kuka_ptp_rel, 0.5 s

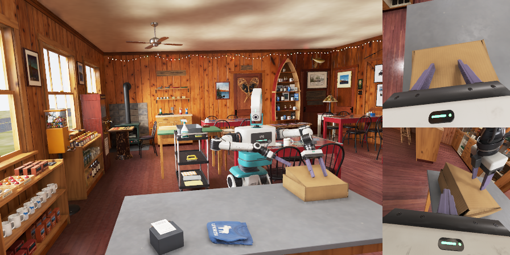R joints 95 50 -99 125 -131 29 33, 495 5 142, 52 73 -45, 85 -48 20, 0. L joints 103 8 -104 54 -94 61 40, 727 53 126, 56 -9 -83, -16 -99 0, 75. Torso joints 252. Base. Camera 1983 -1166 672, -95 28 -13, 29 96 -4

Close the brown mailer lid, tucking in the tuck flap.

L: PTP_REL {A1 -0.33, A2 0.42, A3 -0.33, A4 0.96, A5 -0.50, A6 -0.51, A7 0.77}
